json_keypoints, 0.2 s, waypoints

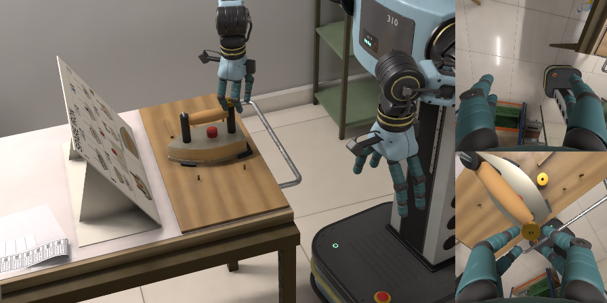R 437 -152 152, 0 0 -100, -76 -66 0, 33, tips 18 -25 131, 19 25 131, -19 24 130, -19 -24 131. L 412 410 277, 0 0 -100, 0 -100 0, 112, tips 19 66 131, 19 -66 131, -19 -66 131, -19 66 131. Base. Camera 1034 1129 1057, -32 -73 -60, -90 44 -6
{"right": {"points": [437.2, -151.9, 271.9, 457.6, -134.4, 152.0, 417.2, -169.4, 151.9], "thumb": [18.3, -24.8, 131.2], "index": [18.6, 24.9, 131.2], "middle": [-18.6, 24.2, 130.5], "ring": [-18.6, -23.5, 130.7]}, "left": {"points": [412.4, 410.1, 397.4, 412.1, 344.0, 277.5, 412.1, 475.7, 277.3], "thumb": [18.6, 66.1, 131.1], "index": [18.6, -66.1, 131.0], "middle": [-18.6, -66.1, 131.0], "ring": [-18.6, 66.1, 131.0]}, "base": [0.0, 0.0, 0.000]}

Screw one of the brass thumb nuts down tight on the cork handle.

{"right": {"points": [430.9, -163.0, 272.6, 435.1, -136.6, 152.6, 426.7, -189.4, 152.5], "index": [18.6, 24.8, 131.4], "middle": [-18.6, 24.5, 130.6]}, "left": {"points": [412.3, 410.3, 397.3, 412.0, 344.1, 277.5, 412.0, 475.8, 277.2]}}
